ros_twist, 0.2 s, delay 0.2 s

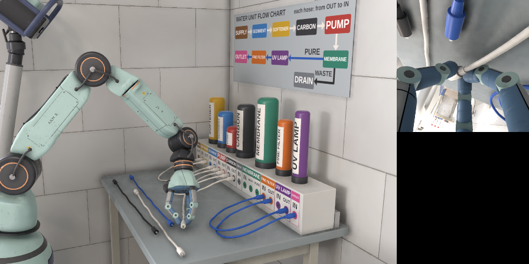R 405 -226 29, -18 -50 -84, 97 -23 -7, 5, tips 0 -15 145, 3 7 143, -7 7 145. Base. Camera 4 -1270 523, 39 90 -20, 92 -39 0

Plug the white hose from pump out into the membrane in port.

twist: {linear: {x: 0.111, y: 0.096, z: 0.093}, angular: {x: 0.03, y: 0.08, z: 1.10}}
gripper: {position: 0.025}
thumb: {thumb_x: 0.000, thumb_y: 0.004, thumb_z: -0.005}
index: {index_x: -0.005, index_y: -0.005, index_z: -0.010}
middle: {middle_x: 0.005, middle_y: 0.000, middle_z: -0.010}
cmd_vel: {linear: {x: 0.000, y: 0.000}, angular: {z: 0.00}}
